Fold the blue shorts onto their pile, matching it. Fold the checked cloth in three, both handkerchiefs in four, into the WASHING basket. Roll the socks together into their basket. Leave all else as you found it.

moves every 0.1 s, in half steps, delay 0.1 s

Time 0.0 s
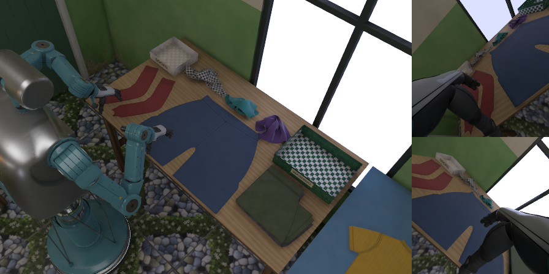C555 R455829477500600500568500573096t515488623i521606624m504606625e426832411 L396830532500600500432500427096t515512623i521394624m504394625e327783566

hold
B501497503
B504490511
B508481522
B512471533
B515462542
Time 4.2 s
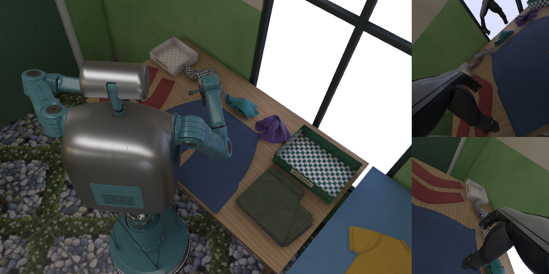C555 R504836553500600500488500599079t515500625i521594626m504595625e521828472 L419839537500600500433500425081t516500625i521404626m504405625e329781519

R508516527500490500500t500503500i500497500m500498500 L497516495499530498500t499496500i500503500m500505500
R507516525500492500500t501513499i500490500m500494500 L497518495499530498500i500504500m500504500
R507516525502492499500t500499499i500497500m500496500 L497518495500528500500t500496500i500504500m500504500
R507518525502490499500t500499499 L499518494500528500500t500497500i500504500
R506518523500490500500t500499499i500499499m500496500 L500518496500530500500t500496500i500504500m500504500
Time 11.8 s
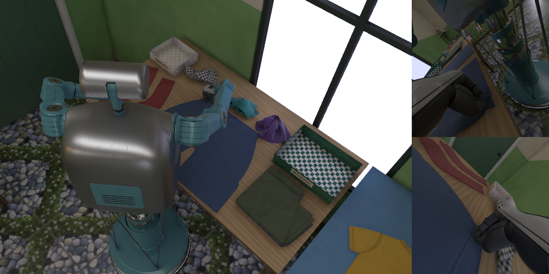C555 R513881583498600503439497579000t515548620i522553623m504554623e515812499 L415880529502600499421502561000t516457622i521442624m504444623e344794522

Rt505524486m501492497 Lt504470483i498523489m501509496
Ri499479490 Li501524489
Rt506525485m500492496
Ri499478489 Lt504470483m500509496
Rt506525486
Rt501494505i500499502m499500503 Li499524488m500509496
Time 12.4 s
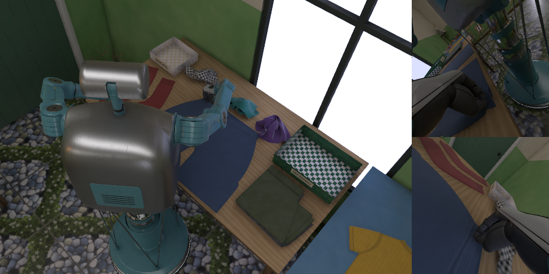C555 R513881583498600503439497579000t514550620i521552624m505552623e515812499 L415880529502600499421502561000t516457622i520442625m504445623e344794522

Lt505469483
R500498500t501489504i500503501m500504502
R497498499t501492501i499503499m500504500 Lt504469482i498525488m501509496
R497492497t501492501i499505499m500505500
R498486496t501493500i500505499 Lt504469482
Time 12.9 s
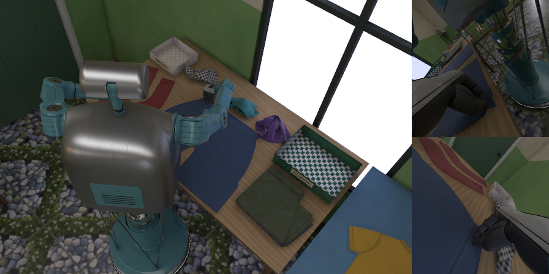C555 R512880583498600503439497579002t515539624i521555625m504556625e516813498 L416880530502600499421502561000t517457622i522443625m504445623e344794522

R498484496i500504500m500503500 Lm501510496
R497486497t500496500i500503500m500503500 Lt504468482
R496492495t500496500i500504501m500505500 Lm500510495
R494496496t500496500i500504500 Li497525488
R493498494500502500500t500496500i500504500m500505500
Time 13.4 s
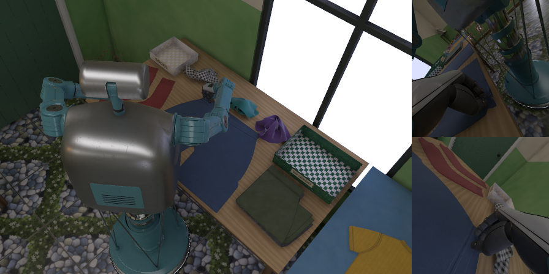C555 R512877581498600503439497579015t515532624i521562626m504561625e517815495 L416880530502600499421502561000t517457623i522443625m504446624e344794522

R492500493t500496500i500504500m500504500 Li497526487
R492502493t500496500i500504500m500504500 Lt504467481
R490500493t500496500i500504500m500504500
R490500492t500496500i500504500m500504500
R490500492500502500500t500495500i500504500m500504500
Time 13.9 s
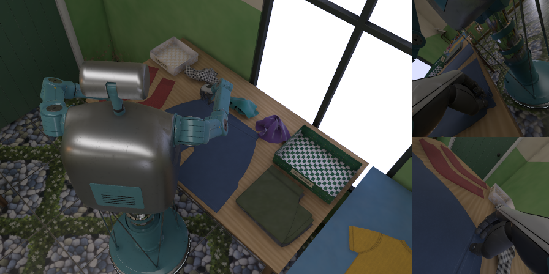C555 R509877579498600503440497580026t515526624i521568625m504568625e517818491 L416880530502600499421502561000t517457623i522443625m504446624e344794522

R490500492i500504500m500504500
R490502492t500495500i500504500m500504500
R490500492498502501500i500504500m500504500
R490500492t500495500i500505500m500505500
R492500493
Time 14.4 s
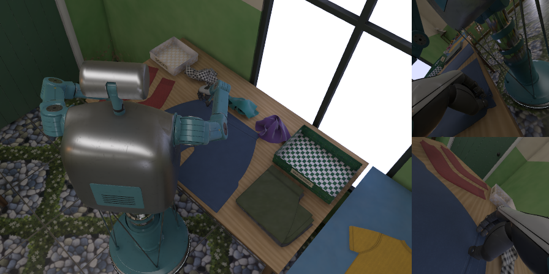C555 R507877577498600502441497581039t515520624i521574625m504574625e516821488 L416880530502600499421502561000t517457623i522443625m504446623e344794522

R493500494t500495500i500504500m500505500
R494502496i500503500
R497502497500502500500t500495500i500504500m500504500
R497504497i500504500m500503500
R497508499
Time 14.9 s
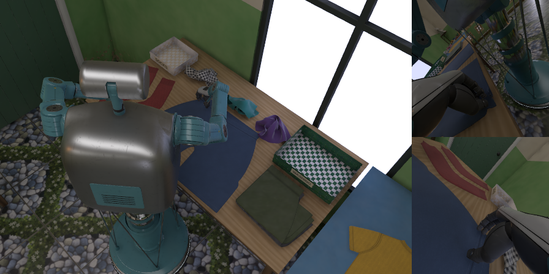C555 R505877576498600502442497581049t515515624i521579625m504579625e516822487 L416880530502600499421502561000t517457623i522443625m504446623e344794522

R497514499t501498500m500502500
R497516499
R499516498i500501500
R500514500t500499500
hold
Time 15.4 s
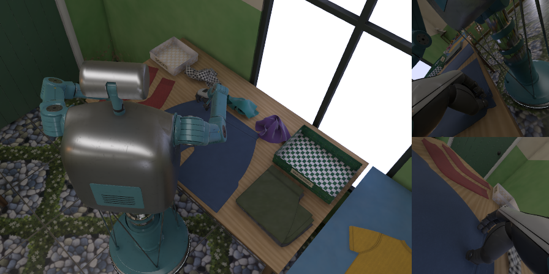C555 R505880576498600502442497582055t515512624i521581625m504582625e515822487 L415880529502600499421502561000t517457623i522443625m504446623e344794522

R500506500
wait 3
Rt500507500i500496500m500498500
Rt500513499i500492499m500496499
Rt501517498i500490499m500494499
Rt501518497i500490499m500493499
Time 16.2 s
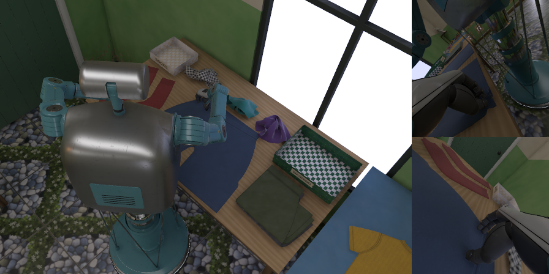C555 R505880576499600502442498582046t516517624i521576625m504579625e515822487 L415880529502600499421502561000t517457623i522443625m504447623e344794522

R500506500t500512498m500494499
Rt499505500m500495500
Rt499500500i500499500
Rt499499501
Rt499497501i500502501m500500501
Rt499493501i500505501m500502501
Rt499490501i500507501m500504501
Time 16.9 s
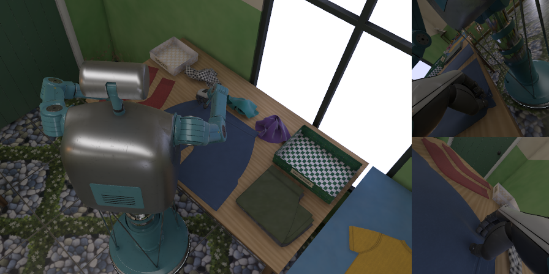C555 R505881576498600502442497582028t516527623i521569624m504572625e515822487 L415880530502600499421502561000t517457623i522443625m504447623e344794522

Rt499490501m500504500
Rt499491501
Rt500492501m500502500
Rt500493501
Rt500498501i500498500m500498500
Rt500504500i500497500m500498500
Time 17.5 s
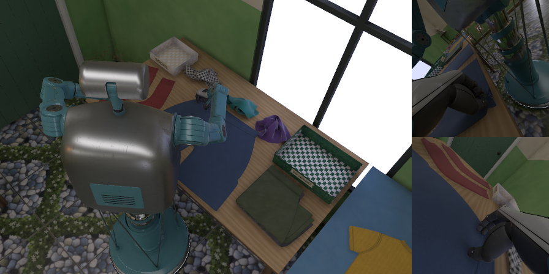C555 R505880576498600502442497582043t515518624i521575625m504576625e515822487 L415880530502600499421502561000t517457623i522443625m504447623e344794522

Rt500509498i500495499m500497499
Rt501513498i500493499m500496499
Rt501512498i500493499
Rt501512498i500493499m500495500
Rt500511497i500493498m500495499
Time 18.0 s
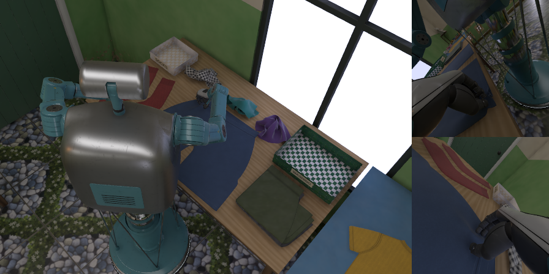C555 R505881576498600502442497582026t516529623i521567624m504572624e515822487 L415880530502600499421502561000t517457623i522443625m504447623e344794522

Rt500509498i500495499m500495499
Rt500502500i500498500m500497500
Rt500497502i500501501
hold
Rt499496502i500502501
Rt499496501
